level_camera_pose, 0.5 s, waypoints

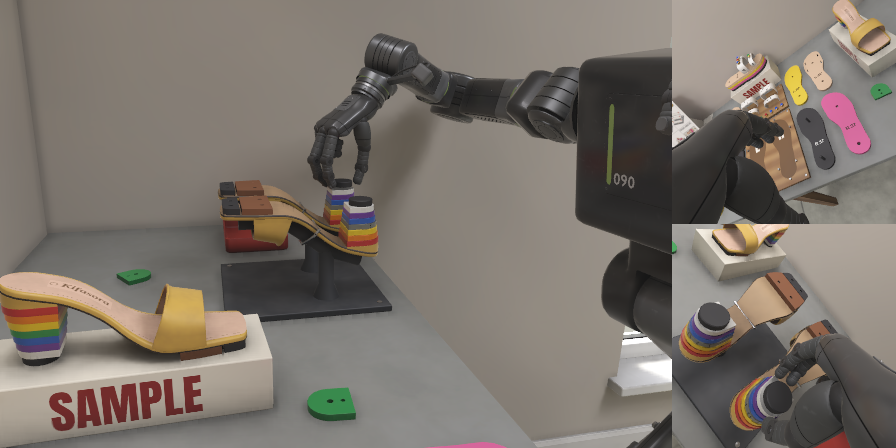R 14 177 927, -1 100 -1, -82 -1 -57, 43, tips 15 18 125, 24 75 125, 6 76 125, -10 41 64, -22 40 57. L 273 27 382, 0 100 0, 94 0 33, 96, tips 15 12 123, 21 -106 124, 4 -106 125, -13 -107 122, -28 -104 102. Base. Camera 343, 0 27 96, 100 -1 0
R503544482499600499418499443043t500500500i500500500m500500500r500500500l500500500 L568507346500600500594500533096t500500500i500500500m500500500r500500500l500500500 B500500500

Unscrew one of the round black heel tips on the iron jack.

R503544482499600501409499542043r500500503l501499503
